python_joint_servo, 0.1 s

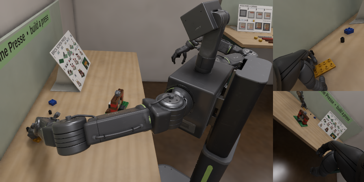R joints 96 119 -85 122 112 -68 -33, 311 -439 201, 0 0 -100, 82 57 0, 40, tips 13 13 105, 20 65 105, 5 65 105, -9 34 55, -18 33 50. L joints 88 60 -121 79 70 -17 64, 609 380 2, 13 -32 -94, -95 -31 -2, 28, tips 13 -11 90, 13 -67 91, 5 -37 62, -8 -34 56, -18 -33 50. Torso joints 616. Base. Camera -100 691 737, 44 -70 -56, -81 -58 8
right.servo_j([1.679, 2.071, -1.487, 2.133, 1.960, -1.194, -0.580])
right.gripper.move(0.040)
right.move_thumb(0.013, 0.013, 0.105)
right.move_index(0.020, 0.065, 0.105)
right.move_middle(0.005, 0.065, 0.105)
right.move_ring(-0.009, 0.034, 0.055)
right.move_little(-0.018, 0.033, 0.050)
left.servo_j([1.530, 1.048, -2.103, 1.371, 1.214, -0.305, 1.122])
left.gripper.move(0.028)
left.move_thumb(0.013, -0.011, 0.090)
left.move_index(0.013, -0.067, 0.091)
left.move_middle(0.005, -0.037, 0.062)
left.move_ring(-0.008, -0.034, 0.056)
left.move_little(-0.018, -0.033, 0.050)
torso.move(0.616)
base.move(0.000, 0.000, 0.000)

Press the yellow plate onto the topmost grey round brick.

right.move_middle(0.005, 0.066, 0.106)
right.move_little(-0.017, 0.033, 0.049)
left.servo_j([1.514, 1.045, -2.100, 1.362, 1.189, -0.287, 1.130])
left.gripper.move(0.022)
left.move_thumb(0.013, -0.016, 0.090)
left.move_index(0.013, -0.062, 0.091)
left.move_middle(0.005, -0.037, 0.061)
left.move_ring(-0.008, -0.034, 0.055)
